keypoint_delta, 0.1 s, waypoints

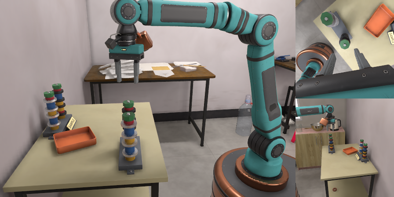R -73 215 766, 0 100 0, -96 0 27, 53. Camera 489, 0 35 94, 100 1 0

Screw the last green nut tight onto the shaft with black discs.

done
